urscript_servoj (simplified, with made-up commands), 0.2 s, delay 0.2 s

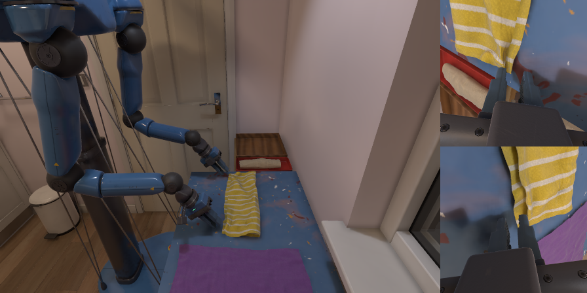R joints -12 -23 106 -12 -47 -71, 414 -180 852, 61 -2 -79, 79 -3 61, 15. L joints -16 -20 104 -11 -47 -72, 430 150 852, 61 -2 -79, -79 3 -61, 21. Torso joints 788. Base. Camera 497 -779 1504, -7 87 -48, 100 6 -5
right: servoj([-0.2021, -0.4052, 1.8544, -0.2024, -0.8123, -1.2358])
right: rq_move(213)
left: servoj([-0.2742, -0.3508, 1.8159, -0.1944, -0.8270, -1.2516])
left: rq_move(198)
set_torso([0.788])
set_base([0.000, 0.000, 0.0000])

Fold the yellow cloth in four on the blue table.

right: servoj([-0.1392, -0.4434, 2.0103, -0.1128, -1.0224, -1.3583])
right: rq_move(175)
left: servoj([-0.2433, -0.3812, 1.9736, -0.1246, -1.0576, -1.3374])
left: rq_move(173)
set_base([0.000, 0.000, -0.0001])
